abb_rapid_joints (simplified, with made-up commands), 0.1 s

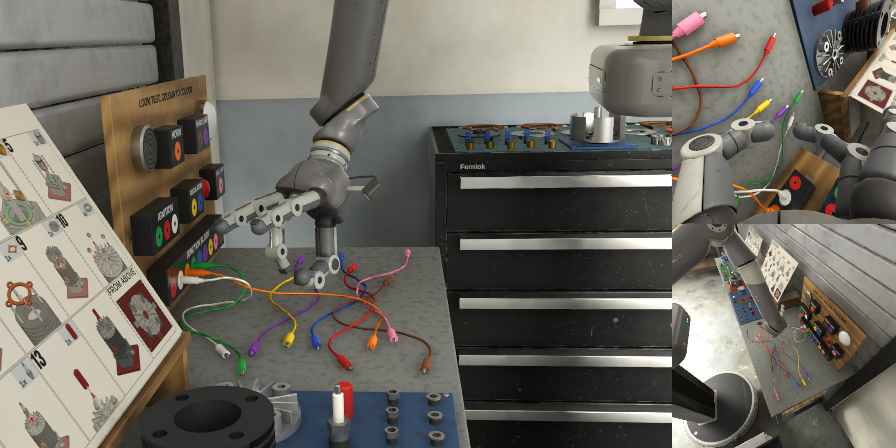R joints -28 63 -31 112 -55 -76 54, 564 181 91, 15 65 -75, 34 68 65, 21, tips 0 -23 158, 30 124 157, 0 21 160, -30 125 157. Torso joints 903. Base. Camera 275 1131 411, 22 -94 -24, -97 -22 -3
MoveAbsJ [-28.3,62.6,-31.4,112.2,-54.6,-76.3,53.6], v10, fine, tool0;
g_MoveTo 21.0;
Set_thumb [0.0,-23.2,157.5];
Set_index [30.3,124.3,157.1];
Set_middle [0.0,21.1,160.0];
Set_ring [-30.3,124.8,156.7];
Set_torso [902.7];
Set_base [0.0,0.0,0.0];

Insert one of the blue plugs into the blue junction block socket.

MoveAbsJ [-28.8,65.7,-33.8,106.5,-59.8,-82.9,44.5], v300, fine, tool0;
g_MoveTo 21.4;
Set_thumb [0.0,-23.7,157.2];
Set_index [30.3,124.6,156.8];
Set_middle [0.0,21.2,159.9];
Set_ring [-30.3,124.8,157.3];
Set_torso [903.6];
Set_base [0.2,0.0,0.0];
